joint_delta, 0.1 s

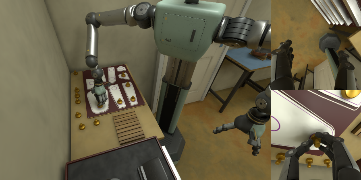R joints 45 80 -88 111 -41 -22 31, 370 -409 898, 16 5 -98, 19 98 9, 20, tips 0 -17 144, 23 7 144, 0 21 147, -23 14 146. L joints 127 75 -135 128 -78 2 -131, 380 381 1115, -1 0 -100, 0 -100 0, 126, tips 0 76 145, 23 -74 147, 0 -74 147, -23 -74 147. Torso joints 921. Base. Camera 866 166 1676, -64 -37 -67, -51 86 2

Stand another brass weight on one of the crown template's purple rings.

R526511524518447511519513t500492500i500514502m500505500r500512501
